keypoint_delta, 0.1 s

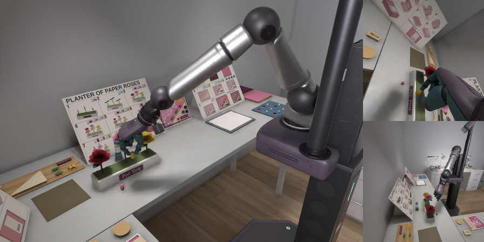R -183 493 767, -5 97 23, -98 0 -21, 4, tips 15 32 124, 16 58 125, 7 43 71, -10 41 63, -22 39 57. Base. Camera 645, -1 44 90, 100 2 0

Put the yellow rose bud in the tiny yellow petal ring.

R500435513501500499509500503t500503500i500497499m500500500r500500500l500500500 B500500500
